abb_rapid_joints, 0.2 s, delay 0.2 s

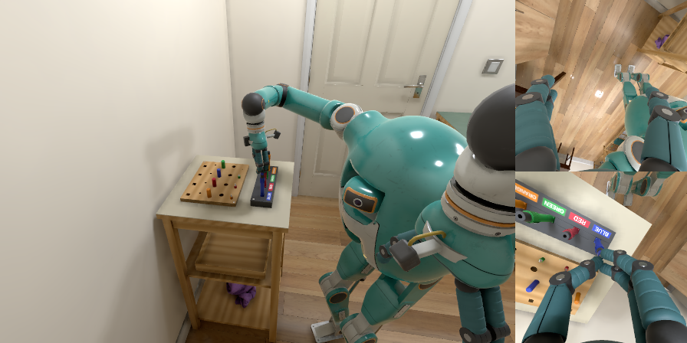R joints 65 85 -32 126 -73 98 144, 350 -276 1002, -7 9 -99, -10 99 9, 0, tips 0 -5 145, 12 7 147, -12 4 146. L joints 28 127 15 106 -47 103 -60, 317 371 1203, 0 0 -100, 0 -100 0, 126, tips 0 75 145, 12 -74 147, -12 -74 147. Torso joints 456. Base. Camera 562 499 1525, -21 -81 -55, -97 26 -1
T_ROB_R: MoveAbsJ [65.1,85.3,-32.4,126.4,-73.5,98.3,143.7], vmax, fine, tool0;
T_ROB_R: g_MoveTo 0.0;
T_ROB_R: Set_thumb [0.0,-5.4,145.1];
T_ROB_R: Set_index [11.5,7.5,147.1];
T_ROB_R: Set_middle [-11.5,4.0,145.7];
T_ROB_L: MoveAbsJ [27.9,126.6,14.9,106.0,-46.6,103.1,-59.6], vmax, fine, tool0;
T_ROB_L: g_MoveTo 126.1;
T_ROB_L: Set_thumb [0.0,75.1,145.4];
T_ROB_L: Set_index [11.5,-74.0,146.6];
T_ROB_L: Set_middle [-11.5,-74.0,146.6];
Set_torso [456.3];
Set_base [0.0,0.0,0.0];

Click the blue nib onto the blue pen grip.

T_ROB_R: MoveAbsJ [65.4,85.3,-32.3,126.2,-73.2,98.7,143.8], vmax, fine, tool0;
T_ROB_R: Set_thumb [0.0,-1.6,143.4];
T_ROB_R: Set_index [11.5,2.1,144.8];
T_ROB_R: Set_middle [-11.5,2.3,145.0];
T_ROB_L: MoveAbsJ [27.7,126.6,14.9,106.0,-46.6,102.9,-59.7], vmax, fine, tool0;
Set_base [-0.1,-0.1,0.0];
